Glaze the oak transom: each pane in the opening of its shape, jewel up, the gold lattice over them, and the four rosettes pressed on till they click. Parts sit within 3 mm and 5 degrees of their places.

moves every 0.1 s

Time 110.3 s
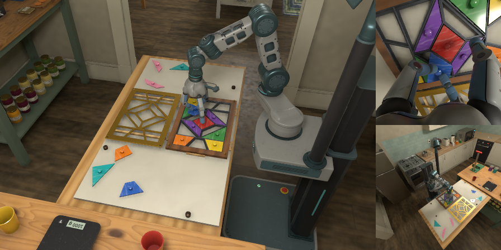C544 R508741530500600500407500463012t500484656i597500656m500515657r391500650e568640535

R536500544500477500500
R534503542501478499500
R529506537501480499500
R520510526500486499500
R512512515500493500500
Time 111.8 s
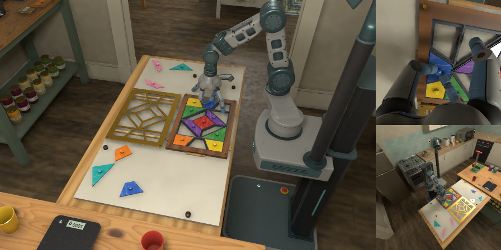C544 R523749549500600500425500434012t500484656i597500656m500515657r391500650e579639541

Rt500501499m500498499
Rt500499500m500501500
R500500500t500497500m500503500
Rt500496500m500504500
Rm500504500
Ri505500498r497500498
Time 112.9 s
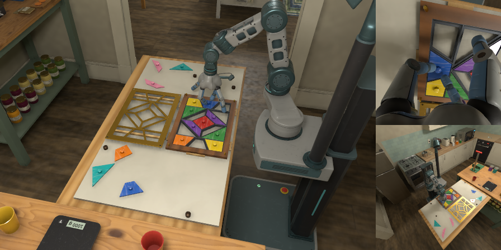C544 R523746549500600500425500434023t500479657i603500653m500521657r388500648e581638541

R481481471500499500500t500499501i517500489
R473488460500498500500i514500490r494500495e485503491
R470495454499497500500t500499500i509500493r494500495
R469499452499497500500i506500495r494500495
R468501451500497500500
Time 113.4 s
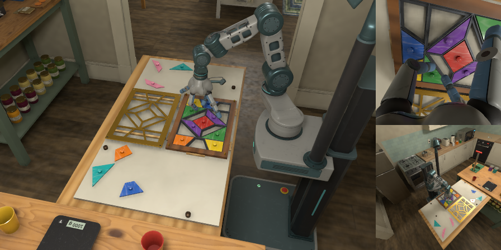C544 R510741529500600500427500431026t500478657i622500640m500522658r379500641e572639535

R468501450500497500500
R468500451
R468500452499498500500r499500499
R468500452500497500500
R469500451500497501500
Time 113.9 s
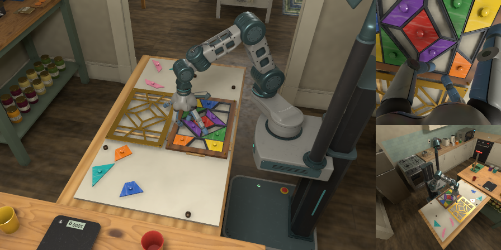C544 R493741503501600500430501428026t500477657i624500639m500522658r376500639e553643524

R468500451500497501500
R468500452500497501500e469516472
R468500451499497501500
R469500451499498501500
R468500451500498501500
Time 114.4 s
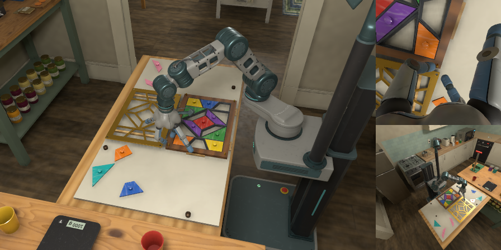C544 R476741477500600500434500425026t500477657i624500639m500522658r376500638e536651508

R468501451500497500500
R469501452500497501500
R469500452500497501500
R469500451
R468500451499498501500
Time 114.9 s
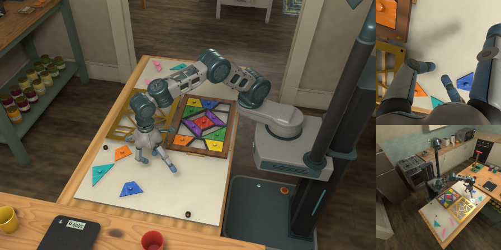C544 R459741451501600500437501422026t500477657i624500639m500522658r376500638e519662488

R468501452499497501500
R470501455500497501500
R473503459500498501500
R480506469
R487509481
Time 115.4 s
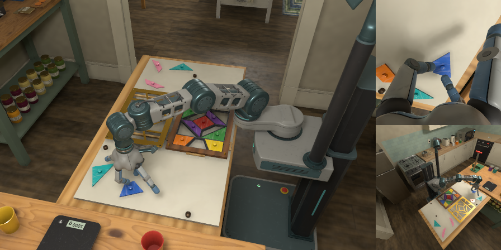C544 R445742429501600500440501420026t500477657i624500639m500522658r376500638e507678466

R494506492
R498502497500499501500
hold
hold
R500500501
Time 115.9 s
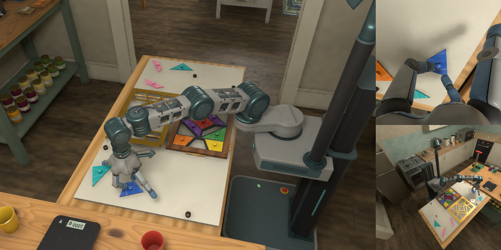C544 R443744427500600500441500419026t500477657i624500639m500522658r376500638e506680463

R500504501
R500511500
R500516499
R500516499
R500514500e499508502
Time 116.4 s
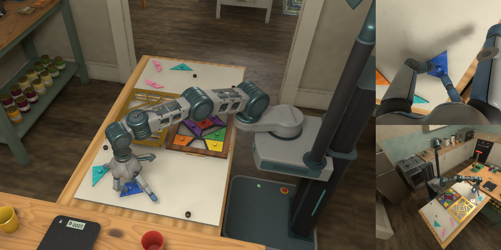C544 R443749427500600500441500419026t500477657i624500639m500522658r376500638e506682463

R500511500
R500507500
hold
R500504500
Rt500504500m500496500
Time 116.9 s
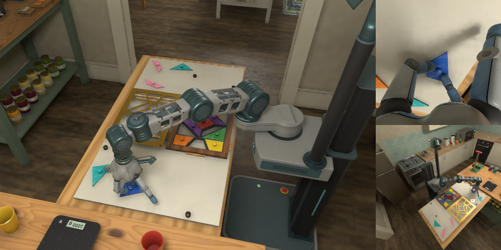C544 R443752427500600500441500419025t500478657i624500639m500522657r376500638e505684464

hold
Rt500504500m500496500
Rt500504501m500496501
Rt500504501m500496501
Rt500504501m500496501
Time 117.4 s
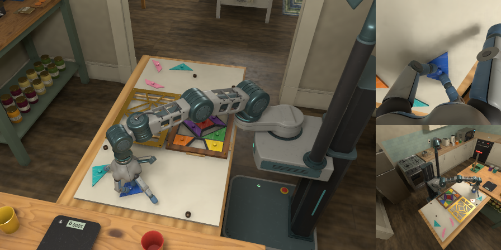C544 R443752427500600500441500419013t500484658i624500639m500516658r376500638e505684464

R500504500t500501499m500497498
Rt500504497i498500502m500493496r502500502
R500503500t500506496i494500505m500490494r506500506
R500496500i493500506r507500506
R501487501500501500500t500507497i493500506m500490495r508500506
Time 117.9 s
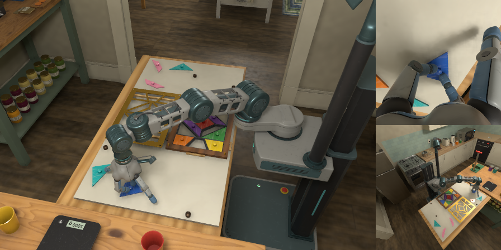C544 R443751427500600500441500419012t500484657i618500643m500515657r382500643e505683464

R508476507500503500500i493500505r507500506
R518471516500505500500t500506497i493500505r507500505
R529478526500507500500i493500505r507500505
R537489533500508500500i493500505r506500504
R541496536500508499500i493500505r506500504
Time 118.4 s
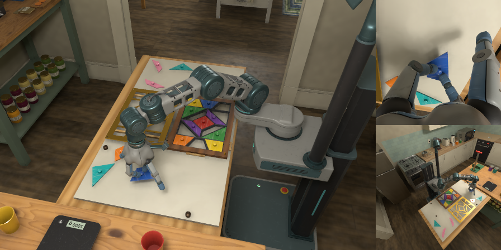C544 R456741438499600500432499426011t500485657i608500651m500515657r391500650e515668476

R542498537500508499500e532471541
R543499536500508499500i499500500r504500502e533476539
R543499536500508499500i503500498r502500501
R542500536500508499500
R542500536500508499500i498500501r503500501
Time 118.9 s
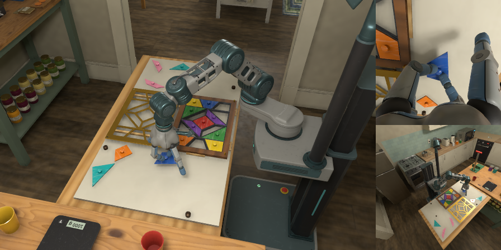C544 R478741457499600500422499437011t500485657i608500651m500515657r396500653e533654496

R542500536500508498500i498500501
R542499536500509498500
R541500536500509499500i498500501r504500502
R541500536500508499500
R538502533500507499500i497500501r504500502
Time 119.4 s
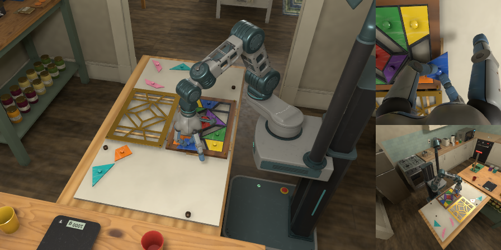C544 R500741476499600500414499450011t500485657i604500653m500515657r401500655e551644512

R533506529500507499500
R523511520i497500501
R513512511500502499500i495500502
R504508504500501499500
R501503501
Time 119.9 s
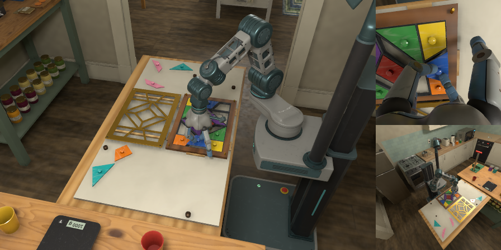C544 R509746483500600500411500455011t500485657i599500655m500515657r403500656e559642518

hold
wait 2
R500502500
R500505501
R500507501
R500507501
